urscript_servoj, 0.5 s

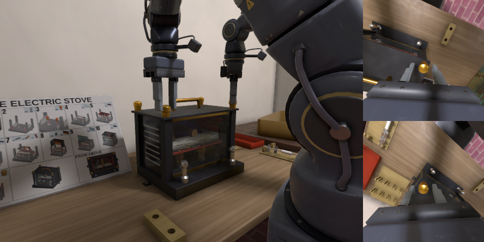R joints -55 36 -50 93 8 66 147, 461 -109 251, 0 0 -100, -63 78 0, 45. L joints 7 26 27 94 -32 72 -135, 463 172 251, -1 0 -100, -25 97 0, 45. Torso joints 489. Base. Camera -1 492 311, 77 -62 -18, -63 -78 -1
servoj([-0.9553, 0.6326, -0.8791, 1.6177, 0.1454, 1.1508, 2.5630]) # right
rq_move(150) # right
servoj([0.1230, 0.4486, 0.4669, 1.6425, -0.5548, 1.2646, -2.3535]) # left
rq_move(150) # left
set_torso([0.489])
set_base([0.000, 0.000, 0.0000])

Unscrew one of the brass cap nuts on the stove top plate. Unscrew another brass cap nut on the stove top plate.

servoj([-0.9493, 0.6393, -0.8752, 1.6283, 0.1498, 1.1338, 2.5596]) # right
rq_move(243) # right
servoj([0.1251, 0.4544, 0.4636, 1.6513, -0.5592, 1.2504, -2.3499]) # left
rq_move(243) # left
set_base([0.000, 0.000, 0.0001])
